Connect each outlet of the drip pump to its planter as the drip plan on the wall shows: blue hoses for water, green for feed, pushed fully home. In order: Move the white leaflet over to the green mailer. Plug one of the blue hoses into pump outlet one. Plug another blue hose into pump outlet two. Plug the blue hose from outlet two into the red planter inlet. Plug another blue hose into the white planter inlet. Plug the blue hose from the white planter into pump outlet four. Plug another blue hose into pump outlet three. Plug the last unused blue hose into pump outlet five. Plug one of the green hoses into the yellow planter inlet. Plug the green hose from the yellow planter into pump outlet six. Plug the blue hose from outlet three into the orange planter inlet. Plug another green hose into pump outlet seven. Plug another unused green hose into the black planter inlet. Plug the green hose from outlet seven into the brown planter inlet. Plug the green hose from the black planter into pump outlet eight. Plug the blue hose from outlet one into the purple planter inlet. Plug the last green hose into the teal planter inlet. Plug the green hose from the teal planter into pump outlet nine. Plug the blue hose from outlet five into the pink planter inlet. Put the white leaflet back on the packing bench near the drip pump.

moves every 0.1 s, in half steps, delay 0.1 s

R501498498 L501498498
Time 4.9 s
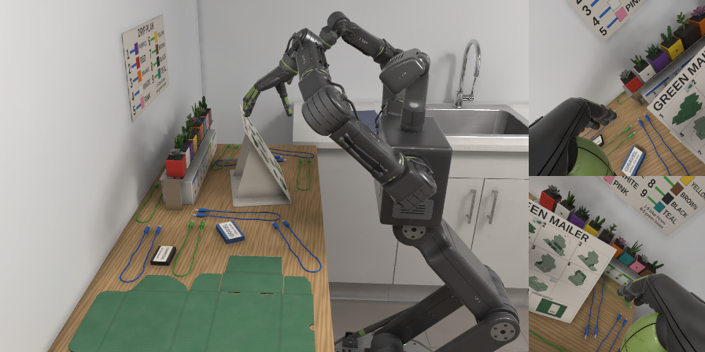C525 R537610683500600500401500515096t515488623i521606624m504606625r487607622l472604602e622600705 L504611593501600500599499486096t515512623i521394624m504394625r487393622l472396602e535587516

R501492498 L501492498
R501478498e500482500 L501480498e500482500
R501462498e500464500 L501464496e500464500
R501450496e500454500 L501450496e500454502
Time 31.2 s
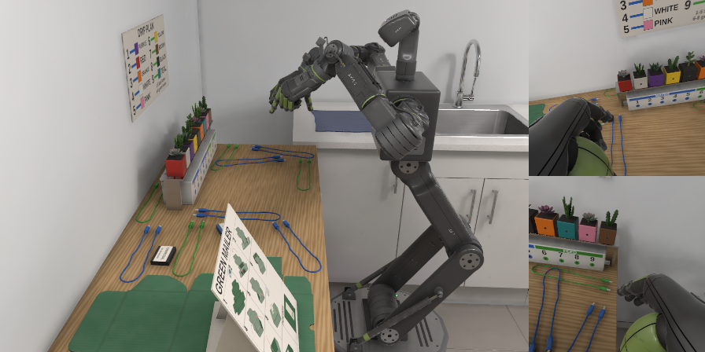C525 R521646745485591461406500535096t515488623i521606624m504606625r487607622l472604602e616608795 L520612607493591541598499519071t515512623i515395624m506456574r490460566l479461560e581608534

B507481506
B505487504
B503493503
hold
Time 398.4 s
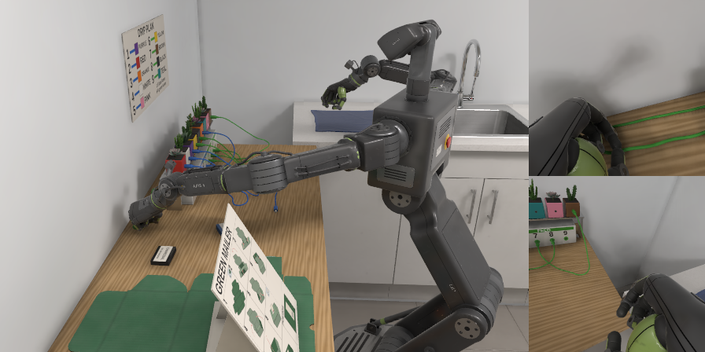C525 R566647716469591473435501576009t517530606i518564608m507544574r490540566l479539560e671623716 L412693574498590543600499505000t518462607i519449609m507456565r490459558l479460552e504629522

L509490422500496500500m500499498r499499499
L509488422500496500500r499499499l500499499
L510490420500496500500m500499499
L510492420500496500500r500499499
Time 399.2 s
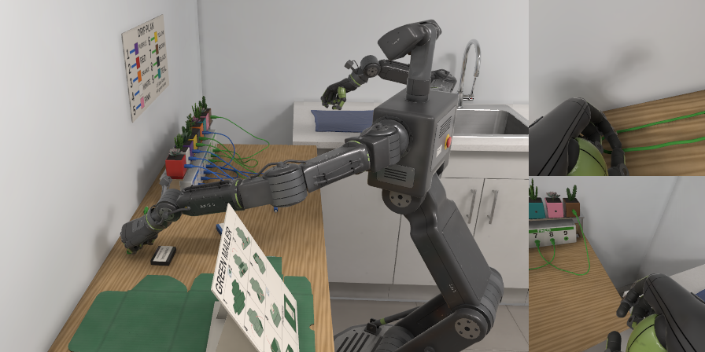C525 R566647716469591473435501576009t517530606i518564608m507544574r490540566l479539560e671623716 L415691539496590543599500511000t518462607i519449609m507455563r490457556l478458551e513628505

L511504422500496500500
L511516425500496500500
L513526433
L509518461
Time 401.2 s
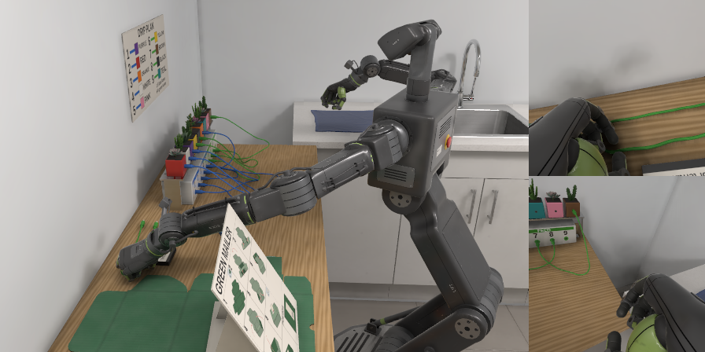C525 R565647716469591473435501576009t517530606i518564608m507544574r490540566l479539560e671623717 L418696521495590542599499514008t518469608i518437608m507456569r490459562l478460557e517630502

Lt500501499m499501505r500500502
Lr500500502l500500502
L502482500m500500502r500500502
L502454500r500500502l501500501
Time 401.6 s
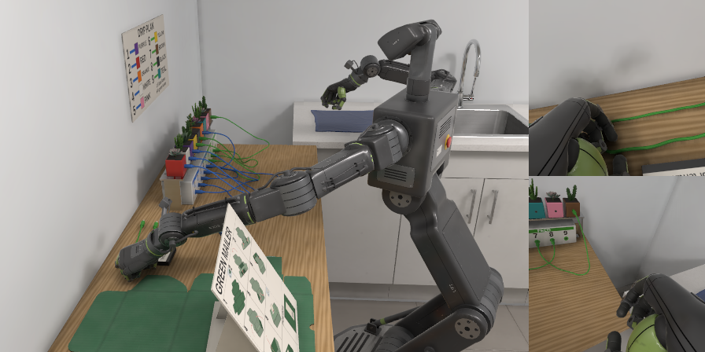C525 R565647716469591473435501576009t517530606i518564608m507544574r490540566l479539560e671623717 L418695521495590543599499514009t518470607i518436608m506457574r490459564l478461559e517630501

L505440513500498500500
L507446539500494500500r500501501
L510464568500488500500r500501501
L511484592500484500500
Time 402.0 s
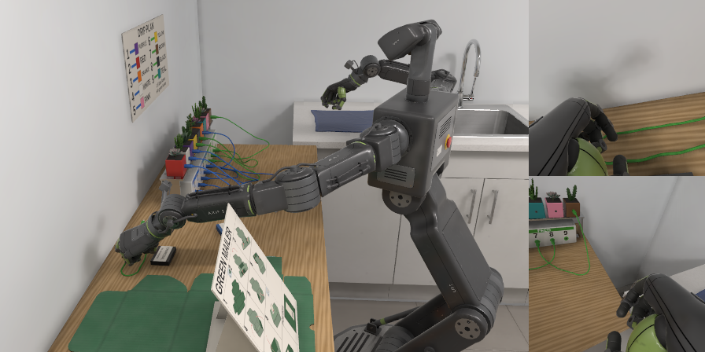C525 R566647716469591473435501576009t517530606i518564608m507544574r490540566l479539560e671623717 L418685529493590542598499518009t518470607i518436608m506457574r490460566l479460560e519626498

L511500602500484500500e488490511
L512504606500482500500e480488519
L512502606500482500500
L512502604500482500500
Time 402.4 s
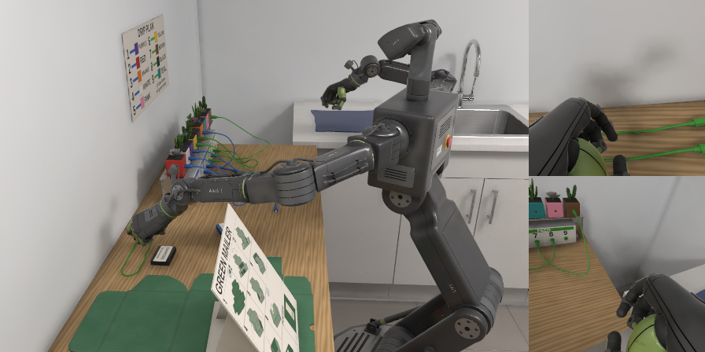C525 R565648716469591473435501576009t517530606i518564608m507544574r490540566l479539560e671623717 L421686551488591540595499531009t518470607i518436608m506457574r490460566l479460560e515624503

L512502604502480500500
L512504604502480500500
L511502582500486502500
L507500539
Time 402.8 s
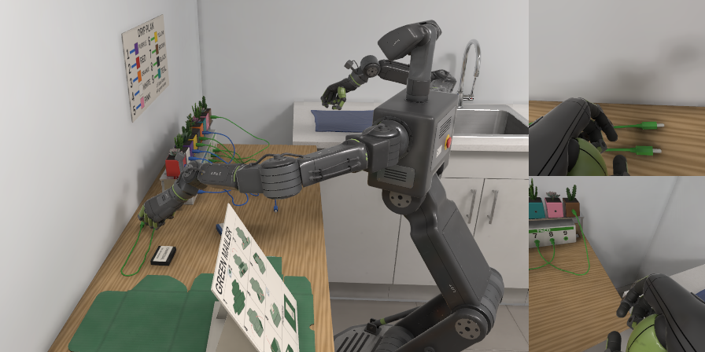C525 R565648716469591473435501576009t517530606i518564608m507544574r490540566l479539560e671623717 L423687573482590539591500542009t518470607i518436608m506457574r490460566l479460560e508625513

L503498505500498500500
hold
hold
hold
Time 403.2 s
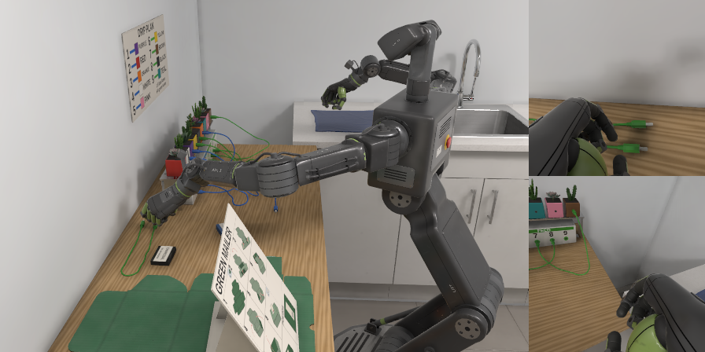C525 R566647716469591473435501576009t517530606i518564608m507544574r490540566l479539560e671623716 L423687573482590539590500543009t518470607i518436608m506457574r490460566l479460560e508625513

hold
hold
L500498500
hold
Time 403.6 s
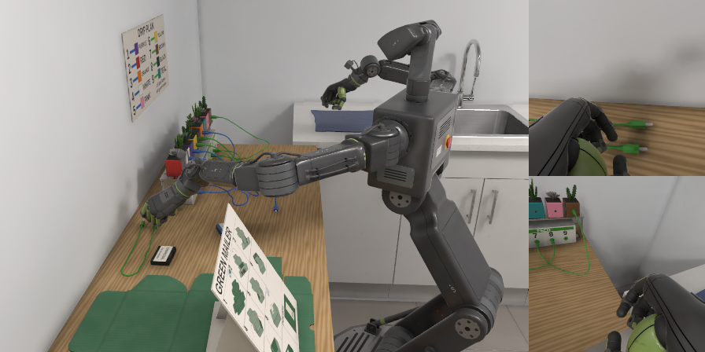C525 R566647716469591473435501576009t517530606i518564608m507544574r490540566l479539560e671623717 L422687573482591539590500543009t518470607i518436608m506457574r490460566l479460560e508625513

hold
hold
L488518509t500502500i500498500
L475536518
L479538515
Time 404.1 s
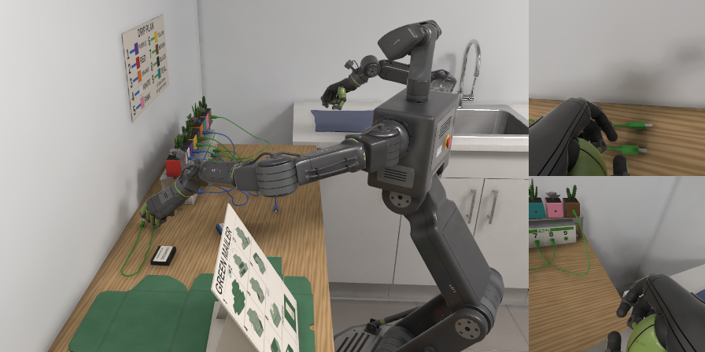C525 R566647716469591473435501576009t517530606i518564608m507544574r490540566l479539560e671623716 L420690575482590539590499543010t518471607i518435608m506457574r490460566l479460560e506627518

L491528506500498500500
L500524500
L501520498
L501512498
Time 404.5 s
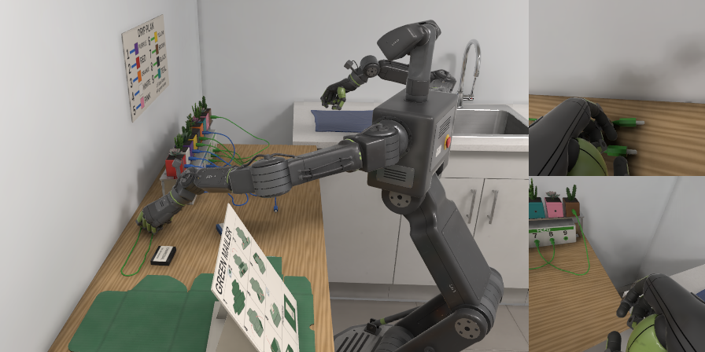C525 R566648716469591473435501576009t517530606i518564608m507544574r490540566l479539560e671623716 L418697576482591538590499544012t518472607i518434608m506457574r490460566l479460560e505629520

L502506500i499500500
L502506500t499500500
hold
hold
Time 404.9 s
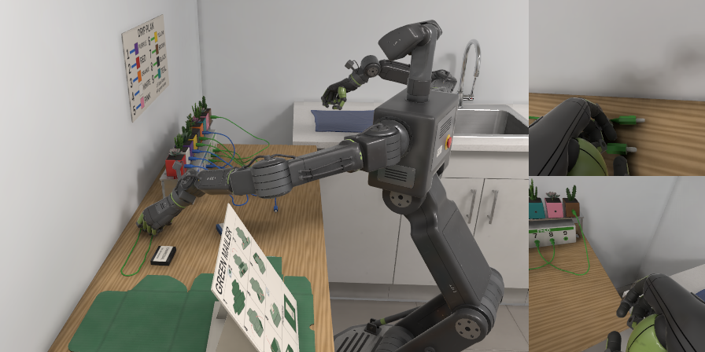C525 R566647716469591473435501576009t517530606i518564608m507544574r490540566l479539560e671623717 L418697577482590539590500544011t518472606i517434607m506457574r490460566l479460560e505630521

hold
hold
Lt499497501i500503501
Lt500495500i501505500
hold
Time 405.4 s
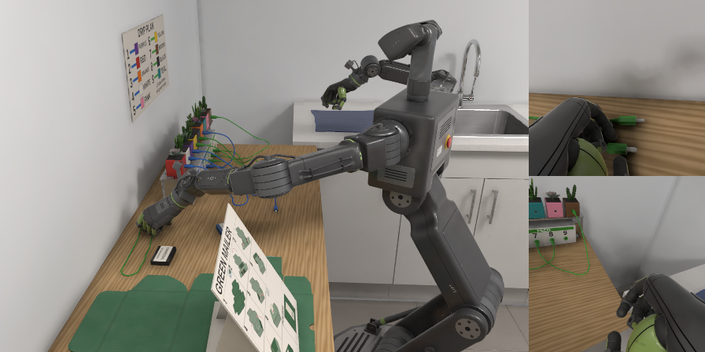C525 R566648716469591473435501576009t517530606i518564608m507544574r490540566l479539560e671623717 L418697577482590539590500544010t518471606i517435608m506457574r490460566l479460560e505630521

Li501505500
Li500504500
Li499502501
Lt500499499i500503499m500500499
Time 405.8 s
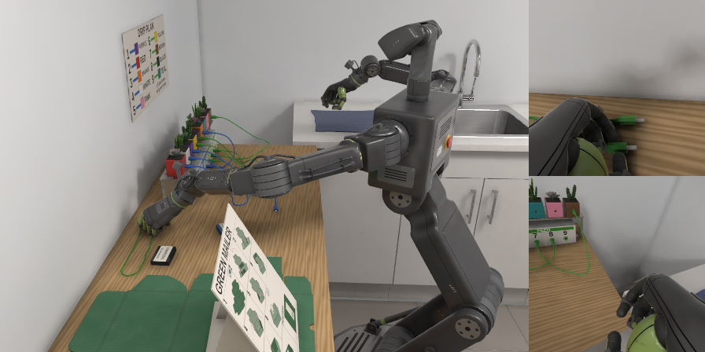C525 R566648716469591473435501576009t517530606i518564608m507544574r490540566l479539560e671623717 L418697577482590539590500544004t518467606i518440607m506457574r490460566l479460560e505630521

Lt500494497i501507497m500500497r500500497l500500497
L503504497t501490495i502511495
L503492497m500500497r500500497
L501478498t500490496m500500497r500500497l501500498e500486498
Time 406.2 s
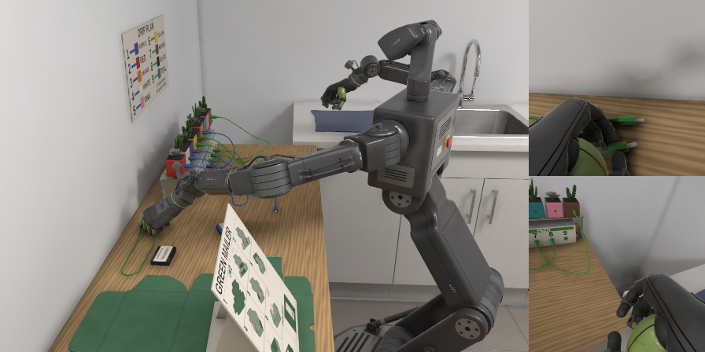C525 R566648716469591473435501576009t517530606i518564608m507544574r490540566l479539560e671623717 L418697577482591538590499544001t519466605i519443606m506457571r490460563l479460557e505630520

L501460498502502500500t500493498i501506498m500500497l501499498e502482491
L503450497500504500500t499496498i500503499m500500497r500500497l501499498e504480489
L503428495500512500500m500500497r500500497l500500498e506474482
L500400492500520502500t500496498m500500497l500500498
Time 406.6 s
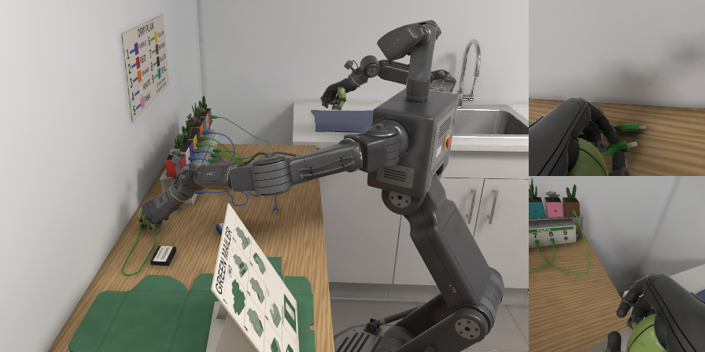C525 R566647716469591473435501576009t517530606i518564608m507544574r490540566l479539560e671623716 L418689576483591539591499542001t518466606i518443607m506457568r490460560l479460555e506625517

L502390489500522500500i501504498m500500497r500499497l500500498
L502388489500524500500l500499498
L502390491500524500500m500499498
L504390493502520500500r499499499l500499499
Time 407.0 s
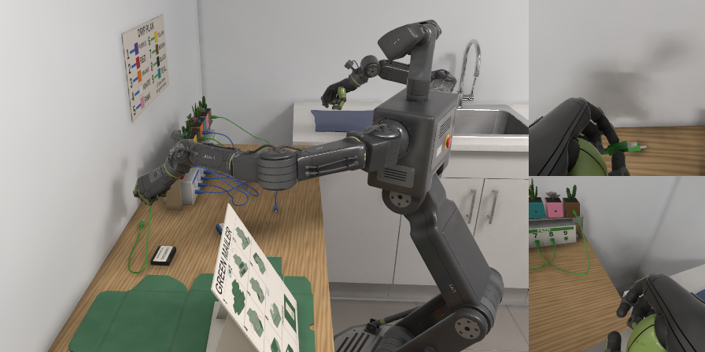C525 R566647716469591473435501576009t517530606i518564608m507544574r490540566l479539560e671623716 L418665574489590541597500526001t518466606i519442607m506457564r490459557l479459552e509619513

L508388498502516501500e505468497
L512388499504512501500
L515390503506508501500m500499499r500498499
L518392508506504501500
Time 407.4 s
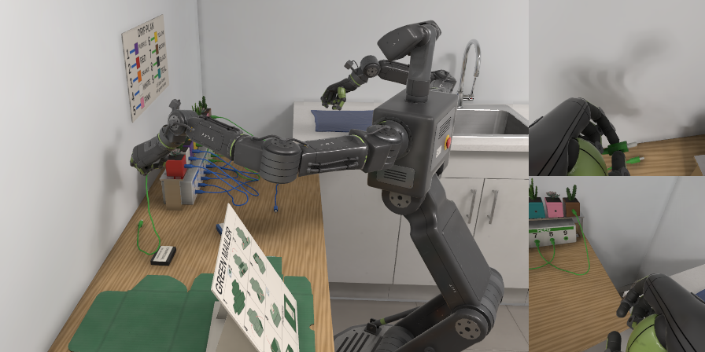C525 R566648716469591473435501576009t517530606i518564608m507544574r490540566l479539560e671623717 L420642574494589545599499515002t518466606i519442607m506456563r490458556l478458551e509613512

L519392510506502501500
L521392510508502500500
L523392511509500502500e499462515
L525392511509500502500e500458516
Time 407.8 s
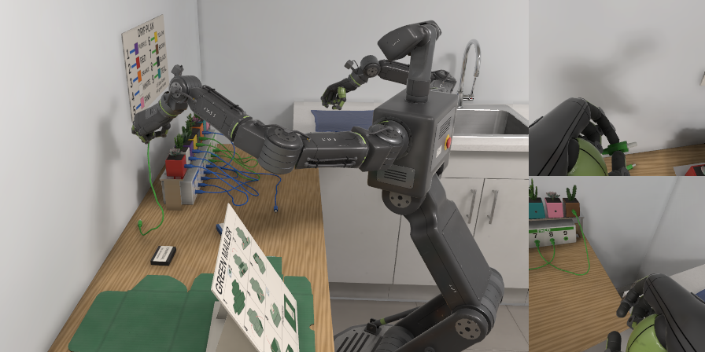C525 R565647716469591473435501576009t517530606i518564608m507544574r490540566l479539560e671623717 L424618576494586550599499513002t518466606i519442607m506455562r490457556l478458551e509606515

L536396512509500502500e503464512
L546404514509502502500e506468507
L563414514511502502500
L575422515510502500500
